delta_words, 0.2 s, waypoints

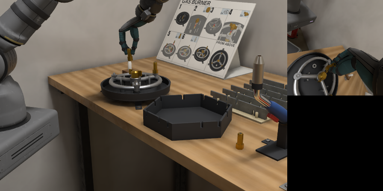R -49 252 1158, 1 100 1, -87 0 49, 4, tips 12 31 105, 17 50 106, 3 44 104. Base. Camera 1255, -1 33 94, 100 2 0

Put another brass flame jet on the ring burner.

R right 11 down 8 near 34 tipnear 1 ccw 23 close 4t503511497i499489496m500500500 B500500500
